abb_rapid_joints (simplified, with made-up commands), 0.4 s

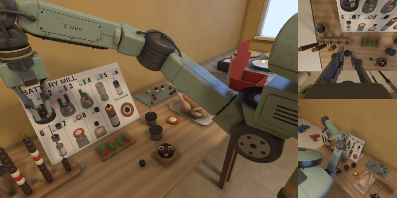R joints -9 120 -81 65 -72 109 -102, 638 406 274, 12 0 -99, 1 -100 0, 18. Torso joints 579. Base. Camera 153 421 510, 67 -55 -50, -65 -75 -5
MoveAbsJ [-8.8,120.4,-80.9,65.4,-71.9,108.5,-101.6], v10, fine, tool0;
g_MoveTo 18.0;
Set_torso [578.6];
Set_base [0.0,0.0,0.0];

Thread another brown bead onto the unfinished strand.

MoveAbsJ [-8.6,117.2,-80.7,64.3,-69.7,108.7,-101.9], v60, fine, tool0;
g_MoveTo 15.3;
Set_base [0.1,0.0,0.0];
